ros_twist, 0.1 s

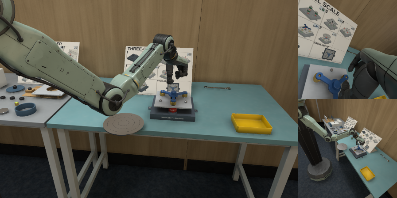R 649 480 1014, 8 7 -99, 76 64 11, 20, tips 22 29 129, 23 83 130, 8 53 90, -14 48 79. Base. Camera 309 -481 1405, 19 88 -44, 98 -21 0

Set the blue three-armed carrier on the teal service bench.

twist: {linear: {x: -0.008, y: -0.028, z: 0.002}, angular: {x: 0.01, y: 0.00, z: -0.03}}
gripper: {position: 0.020}
thumb: {thumb_x: 0.000, thumb_y: 0.000, thumb_z: 0.000}
index: {index_x: 0.000, index_y: 0.000, index_z: 0.000}
middle: {middle_x: 0.000, middle_y: 0.000, middle_z: 0.000}
ring: {ring_x: 0.000, ring_y: 0.000, ring_z: 0.000}
cmd_vel: {linear: {x: 0.024, y: 0.000}, angular: {z: 0.09}}
